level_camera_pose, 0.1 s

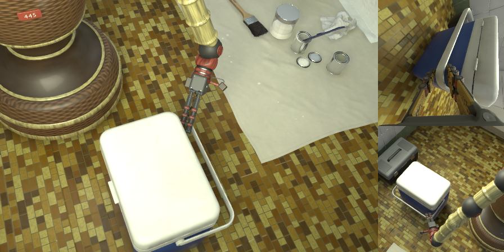R 94 1120 655, -24 57 -78, -22 -82 -53, 33. Camera 1340, 8 86 50, 100 -9 0
R524780414476557422478418447033

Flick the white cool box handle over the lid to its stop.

R524776414473556421474417450033
